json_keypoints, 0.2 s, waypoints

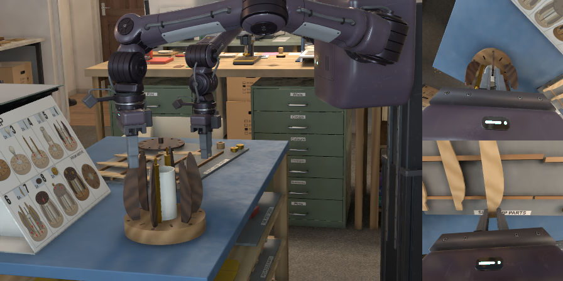R 406 -263 52, 0 4 -100, -49 -87 -3, 17. L 630 201 170, 0 0 -100, 13 -99 0, 8. Base. Camera 668 1697 574, -14 -96 -24, -99 15 -4
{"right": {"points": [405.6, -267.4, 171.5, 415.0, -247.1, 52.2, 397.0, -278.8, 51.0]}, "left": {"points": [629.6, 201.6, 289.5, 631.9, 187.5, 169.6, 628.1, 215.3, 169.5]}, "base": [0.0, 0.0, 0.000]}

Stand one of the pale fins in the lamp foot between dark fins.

{"right": {"points": [418.5, -253.0, 189.7, 423.1, -216.6, 75.0, 421.1, -236.0, 70.5]}, "left": {"points": [627.3, 193.7, 325.2, 630.3, 180.3, 205.1, 626.6, 209.1, 205.3]}, "base": [-0.6, 0.1, 0.000]}
